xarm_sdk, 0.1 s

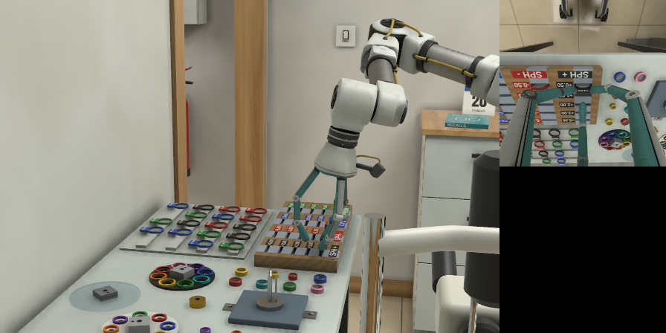R 483 0 54, 21 2 -98, 43 89 11, 32, tips 0 -23 200, 21 12 200, -18 10 199. Base. Camera 244 1353 542, 26 -93 -24, -96 -27 0
arm.set_servo_cartesian([482.8, -0.4, 54.2, 173.4, 10.3, 153.0])
arm.set_gripper_position(157)
arm.move_thumb(0.0, -22.9, 199.8)
arm.move_index(20.6, 12.1, 199.8)
arm.move_middle(-18.1, 10.4, 198.9)
base.move(0.0, 0.0, 0.0)

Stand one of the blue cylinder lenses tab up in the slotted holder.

arm.set_servo_cartesian([484.5, -0.2, 56.2, 173.4, 10.3, 153.0])
arm.set_gripper_position(161)
arm.move_thumb(0.0, -22.5, 199.7)
arm.move_index(21.1, 12.6, 199.7)
arm.move_middle(-19.7, 11.2, 199.1)
base.move(0.1, 0.1, 0.0)
